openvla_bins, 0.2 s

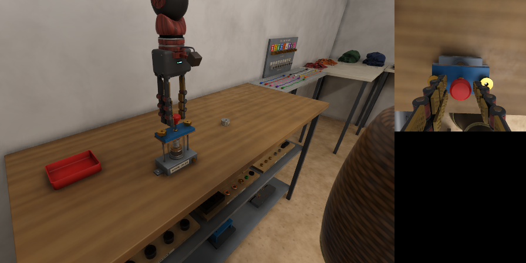R -66 -48 564, -2 87 49, 67 -36 65, 43. Camera 409, 1 -87 -49

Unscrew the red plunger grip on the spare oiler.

128 128 128 127 207 173 84
